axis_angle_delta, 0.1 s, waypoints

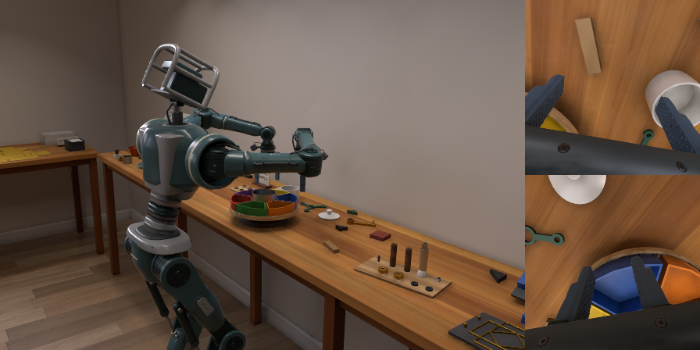R 514 -114 997, 0 -1 -100, -65 -76 0, 42. L 538 160 967, -1 0 -100, 100 0 -1, 104. Base. Camera -716 -1542 1530, 57 79 -25, 81 -58 0

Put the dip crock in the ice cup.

right position: 3.8 -2.3 -1.3; rotation: 0.78 -0.32 -0.54 0.4
left position: 4.2 0.0 -1.1; rotation: -0.44 -0.90 -0.05 0.7
base: 0.0 0.0 0.0
